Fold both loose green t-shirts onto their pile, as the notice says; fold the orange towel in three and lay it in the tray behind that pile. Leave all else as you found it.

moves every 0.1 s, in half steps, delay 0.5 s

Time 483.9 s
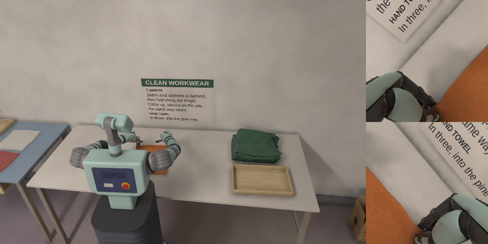C534 R447857706501600506507494600000t512529605i518542605m503542606e468795611 L386857710500600506493506400000t513470604i518458605m503461605e342792625

hold
R497484482506498500500e523502491 L499484482504500498500
R498472468512498499500 L498474466510502499500
R498470462512498499500 L496470462512502499500
R498470462512498501500 L496470462512502499500
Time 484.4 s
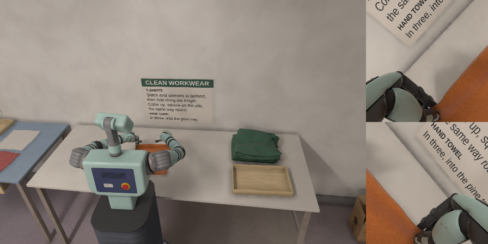C534 R447852703501599510507490599000t512529605i518542605m503542606e474798608 L386852707501599511493511401000t513470604i518458605m503461605e335793625

R496472464512496501500t507542473 L496472464512502499500
R496474466512496501500 L496472466512502499500
R498472466512498499500 L498472466512502499500
R498472464514498499500 L498474464512504501500
R496480458514498501500 L496480458514504499500e471510484
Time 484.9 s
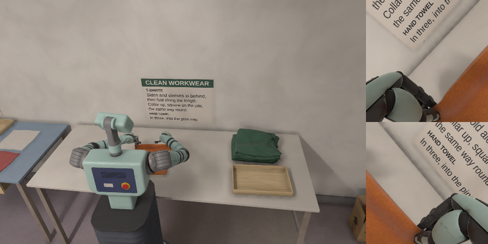C534 R447848699501599517506483598000t512531605i518542605m503541606e482800603 L385848702501599517492517402000t513470604i518458605m503461605e327795623

R497486452516498501500 L497486454516504497500e471514480
R497488452516496499500 L497488452516504499500e473520476
R497488452516496499500 L497488452516502499500e475520475
R497488452518496501500 L497488452516502497500e475520475
R497488452518496501500 L497488452516504497500e477520473
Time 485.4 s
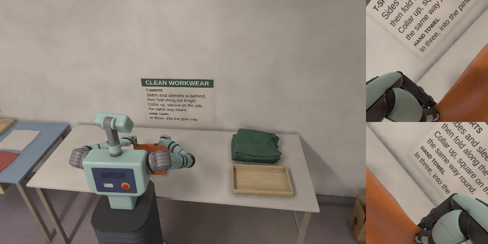C534 R446840689501595530503470595000t512531605i518542605m503541606e492806593 L385840692503595530490530405000t513469604i518458605m503461605e315799618

R497488452516498499500 L495490452516504497500e477520473
R497490452516498499500 L495490452518504499500e481518473
R497500454516496501500 L497500454516504499500e484518471
R496508456514496501500 L496508456512502497500e486518471
R496512456512496501500 L496512456510502499500e488518471
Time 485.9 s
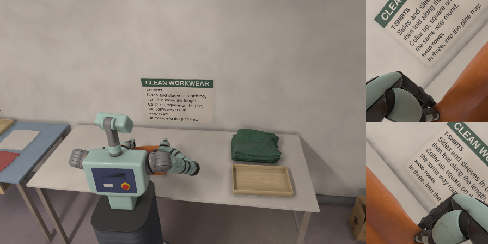C534 R446837676499589545500455589000t512531605i518542605m503542606e498812580 L384837680506589544488545411000t513469604i518458605m503461605e308804611

R496514456510496501500 L496512456510504499500e488518471
R496512456510496501500 L496514456512504499500e487516473
R496512456512498501500e504510456 L497512454512504497500e487516473
R496512456512498501500 L497512454512504497500e488514471
R496512456512496501500 L496512456510504499500e490514471
